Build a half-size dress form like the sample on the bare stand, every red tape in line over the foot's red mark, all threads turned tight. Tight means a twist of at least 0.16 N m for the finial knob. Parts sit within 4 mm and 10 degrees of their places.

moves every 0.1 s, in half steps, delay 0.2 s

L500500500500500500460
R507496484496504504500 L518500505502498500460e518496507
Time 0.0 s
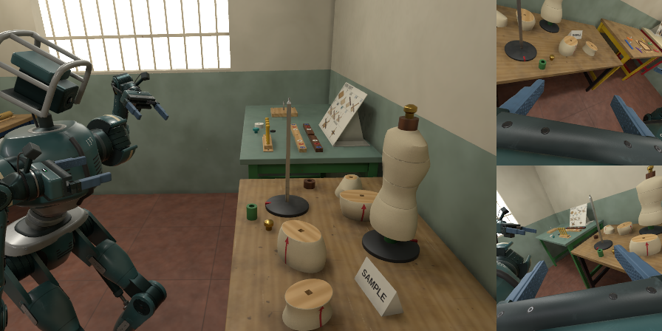C521 R404577449565508575574512434110e349644397 L414571553563550440442478421110e354602624

R518490461493512510500 L547500514502492500460e539494514
R527486441489518517500 L575502522504488502467e537482516
R532484428485522521500 L596502531506486502500
R534480422485524521500 L606504534506484500500
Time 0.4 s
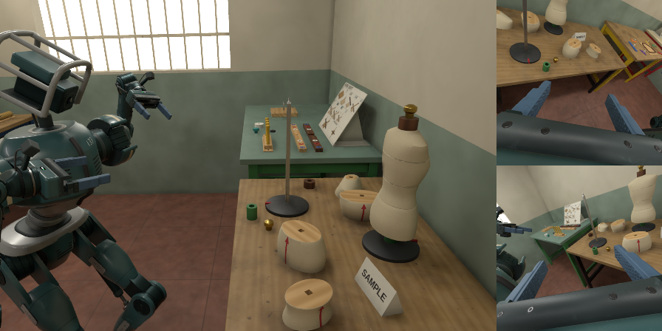C521 R407575442570516569568513428110e349637390 L423571556565551444446479418082e360599626

R532480422485526521500 L608504534506482500500
R532480420485526521500 L610508530506480500500
R532480418483526521500 L612518526508480500500e538446504
R532480420483524521500 L607534514508480502500
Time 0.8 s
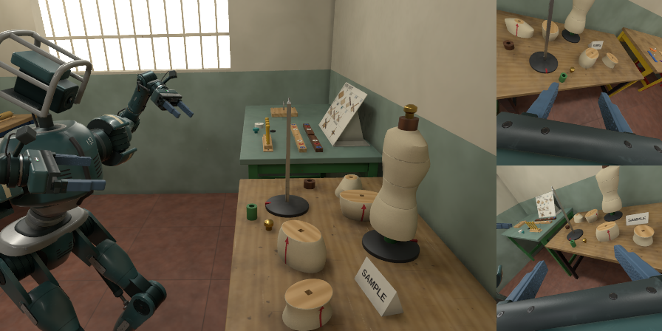C521 R414571424578535552551514415110e348620379 L446571563571554455457482411067e367589628

R530480420485524521500 L598550501506478502500
R530482420485524521500 L585564485506478502500
R530480420483526521500e505428486 L571576472508478502500
R530480422483526521500e505424490 L554586461506480502500
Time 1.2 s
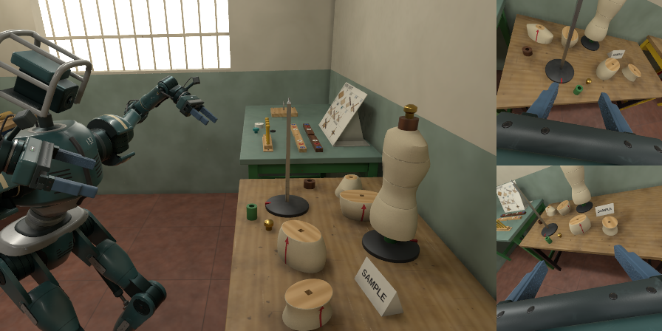C521 R421566406578553533533510406110e350604375 L468581564576558470472487405067e379580629

R528480422485524521500e504428494 L542592454504482502500
R524480431487522519500e498432498 L533594450504482502500
R519484443487518515500e500444500 L529594448506482502500
R512490463492512508500e502466502 L529592448506484504500
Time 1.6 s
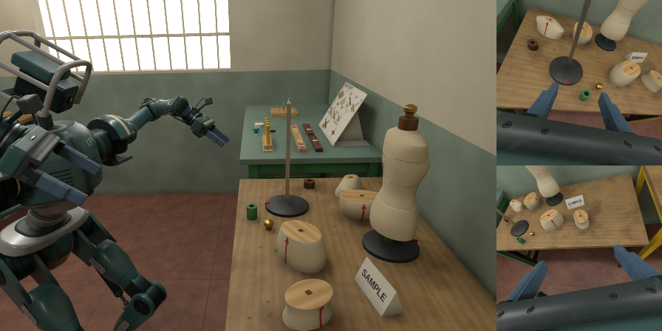C521 R427562389572568513514503401110e350588373 L479601555578560484486491401067e397580626

Re498488500 L529592448504484504500
L529592448504484504500
L529590448504484502500
R500500500 L527590450506484502500e576562430
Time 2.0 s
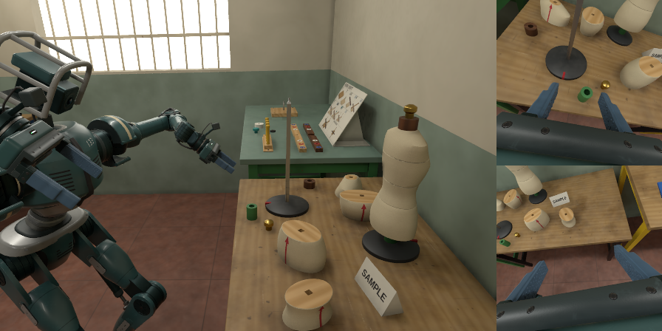C521 R429561385570571507509501400110e350584373 L486621543578563496499495400067e420592616

R500500500498500500500 L527588450506484504500
L524574457504486502500
L516560469504490502500
L509536481502494502500
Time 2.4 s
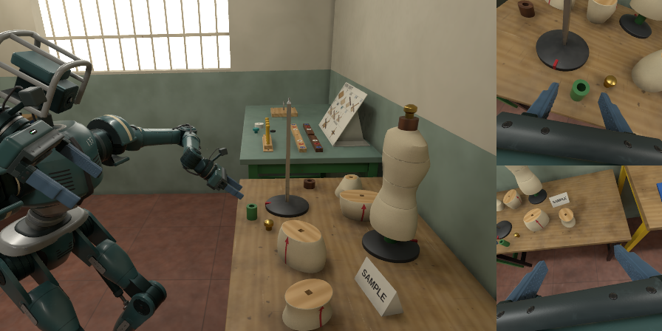C521 R429561385570571506509500400110e350584373 L492640533576564508511499401067e434606601

hold
hold
hold
hold
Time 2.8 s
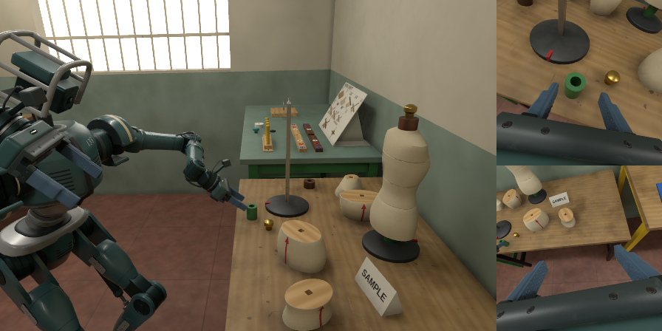C521 R429561385570571506509500400110e350584373 L493644531576565511514500401067e436609597

L512522505
L525542513
L529548515
L529542513
L528536507
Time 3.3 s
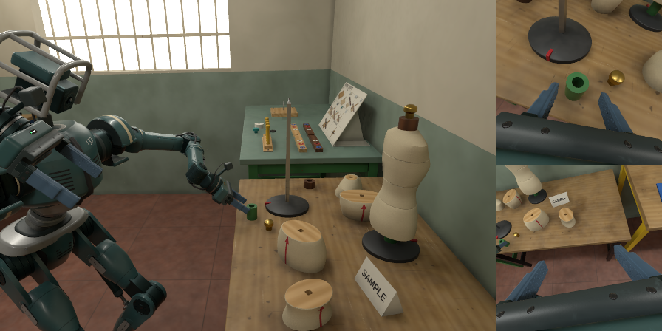C521 R429561385570571506509500400110e350584373 L497650532576565511514500401067e435611598

L526528505
L516516503
hold
hold
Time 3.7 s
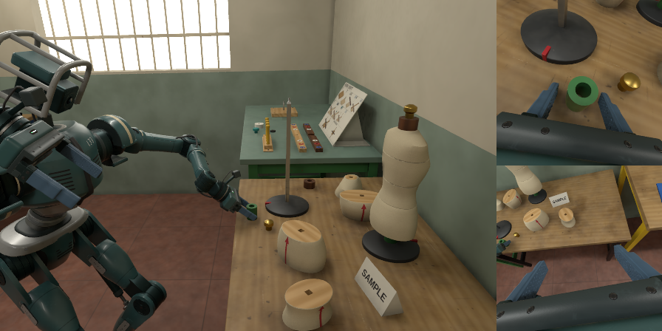C521 R429561385570571506509500400110e350584373 L503657534576565511514500401067e435612597

L498498500500500500460
L500500500500500500460
L500500500500500500460
L500500498500500500460
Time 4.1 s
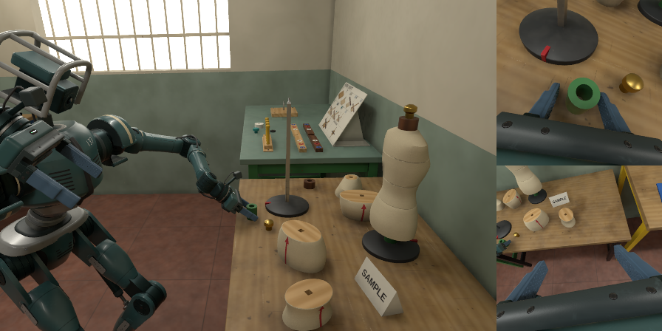C521 R429561385570571506509500400110e350584373 L503657534576565511514500401054e435612597

L500500500500500500460
L500500500500500500490
L500500500500500500490
L500500500500500500490
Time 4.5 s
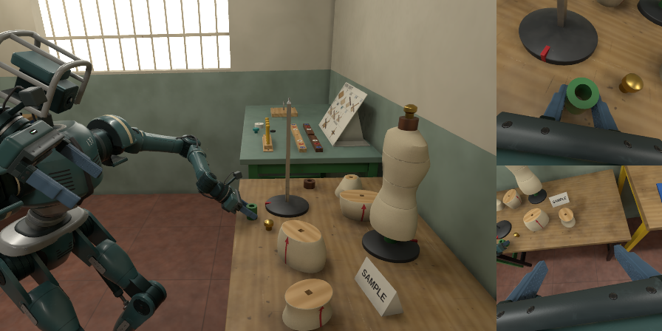C521 R429561385570571506509500400110e350584373 L503657534576565511514500401038e435613597

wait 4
L500472500
L502442500
L504418500500506500500
L508406500500512498500e501456516
L512398501500516498500
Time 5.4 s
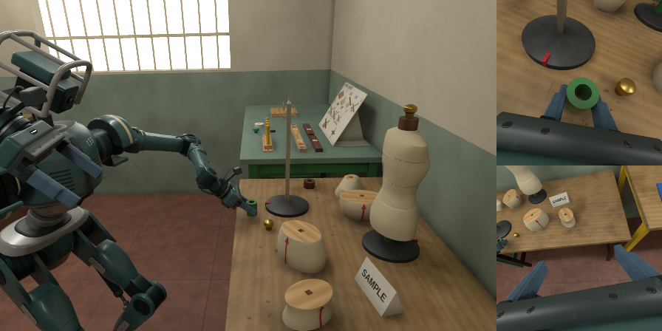C521 R429561385570571506509500400110e350584373 L503649534576565510513500401038e436609598

L514396503502520500500
L518398503502522500500
L520398503500524500500
L524398507500522500500
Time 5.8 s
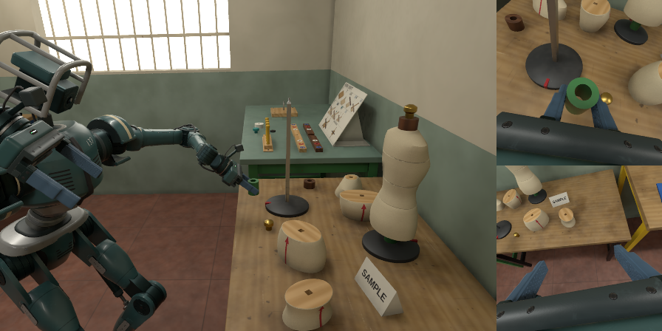C521 R429561385570571506509500400110e350584373 L506624534577564498498500400038e435600603

L526400509500522500500
L528402509500522500500
L528400509500522498500
L528400507500522498500
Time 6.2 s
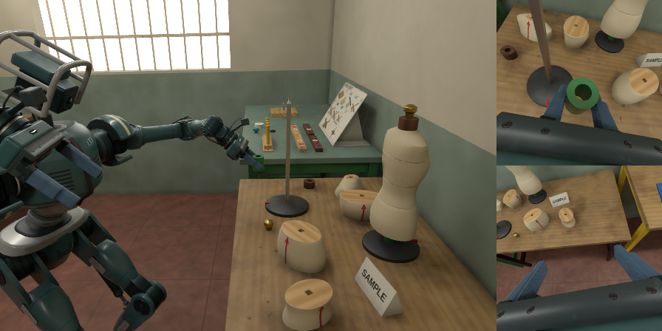C521 R429561385570571506509500400110e350584373 L511602536575565485480500402038e435594603

L528402509500522500500
L528404509500522500500
L526410509500520498500
L522428507502514498500
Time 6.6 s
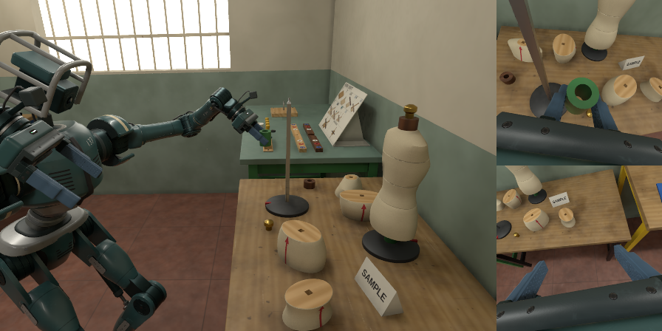C521 R429561385570571506509500400110e350584373 L516583537571565473465499406038e439589599

L518450505502510500500
L510476503500506500500
L502492502
hold
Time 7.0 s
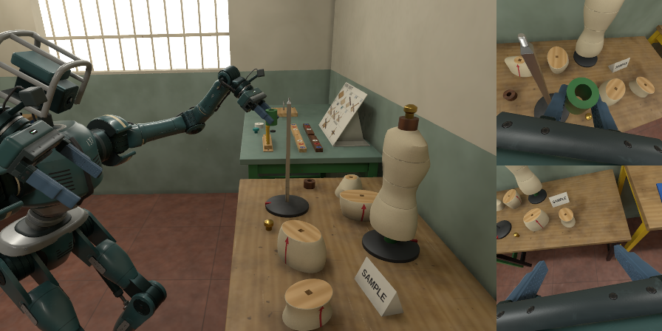C521 R429561385570571506509500400110e350584373 L520569539568564465455500411038e442584593

hold
hold
R500492500e500492500 L500492500e498486502
R500476500e502478500 L500478500e498472502
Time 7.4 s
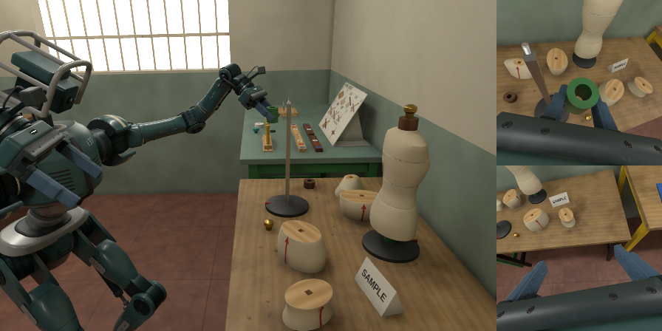C521 R429561385570571506509500400110e350584373 L520568539568564465455500411038e442584594

R500460500e502464500 L500460500e500460500
R500452500e502454500 L500452500e502452498
R500446500e504448502 L500446500e502450496
R500454500e502456502 L500454500e502456498
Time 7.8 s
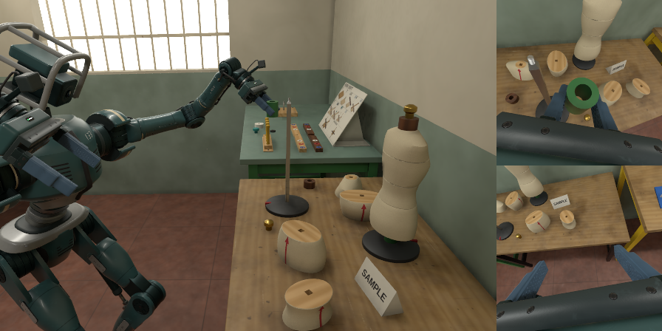C521 R429553385570571506509500400110e351576373 L520560539568564465455500411038e442576594

R500462500e500462500 L500462500e502460498
R500464500e500464500 L500464500e500462500
R500466500e500466500 L500466500e500466500
R500468500e500468500 L500468502e500468500
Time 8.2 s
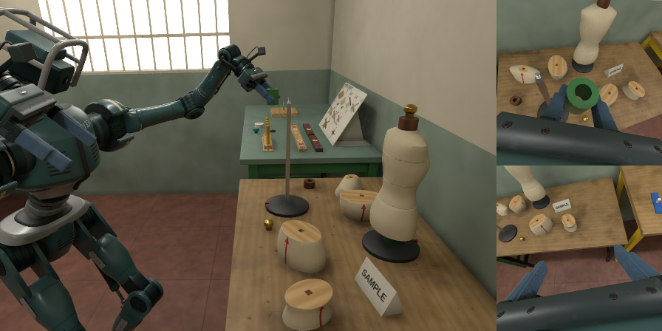C521 R429543385570571506509500400110e351567373 L520551539568564465455500411038e442567593

R502472500e498470500 L500472500e500470502
R500482500e494478496 L500482500e496474506
hold
hold
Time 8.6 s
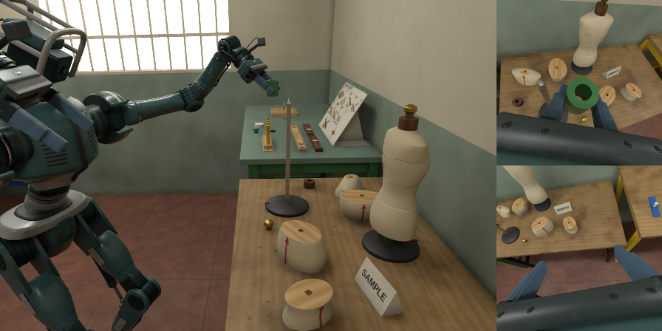C521 R429537385570571506509500400110e351561373 L520545539568564465455500411038e442561594

hold
hold
L502498502
L515498513
